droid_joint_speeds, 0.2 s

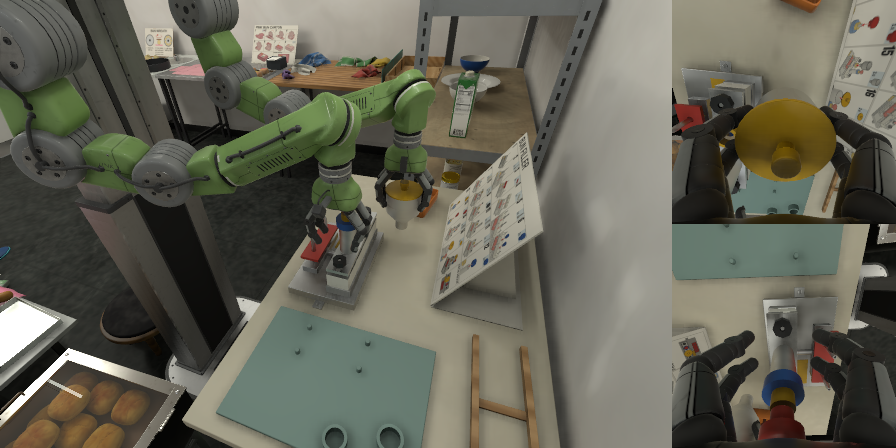R joints -22 -12 72 52 123 145 -35, 478 -35 175, 0 1 -100, -100 1 0, 64, tips 18 -40 146, 18 40 147, -18 40 146, -18 -40 147. L joints -6 10 48 52 124 142 -45, 575 151 167, 1 0 -100, 100 8 1, 70, tips 19 45 146, 18 -41 146, -18 -41 146, -18 45 146. Torso joints 782. Camera 682 -530 633, -31 72 -62, 93 35 -5

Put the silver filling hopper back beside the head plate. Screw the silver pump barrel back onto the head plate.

[0.30, -0.90, 0.51, 0.52, -0.20, 0.27, -0.04, 0.49, 0.000, 0.000, 0.000, 0.000, 0.000, 0.000, 0.000, 0.000, 0.000, 0.000, 0.000, 0.000, -0.26, -0.82, 1.07, 0.14, -0.75, 0.91, -0.16, 0.56, 0.000, 0.000, 0.000, 0.000, 0.000, 0.000, 0.000, 0.000, 0.000, 0.000, 0.000, 0.000, 0.000]
